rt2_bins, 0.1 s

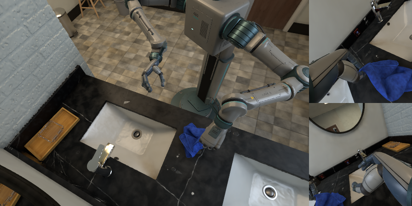R 505 134 1013, 16 89 -43, 99 -14 8, 48, tips 15 16 122, 21 79 123, 4 79 123, -13 80 119, -28 81 107. L 475 449 924, -1 0 -100, -96 -27 1, 0, tips 15 -40 123, 20 -53 120, 4 -48 123, -12 -47 120, -28 -50 106. Camera 719 540 1643, -22 -46 -86, -83 56 -9

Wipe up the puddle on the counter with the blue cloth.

0 128 134 119 133 132 126 121 128 128 128 128 128 128 128 128 128 128 128 128 128 128 128 132 124 114 128 128 128 255 128 128 128 128 128 128 128 128 128 128 128 128 128 128 128
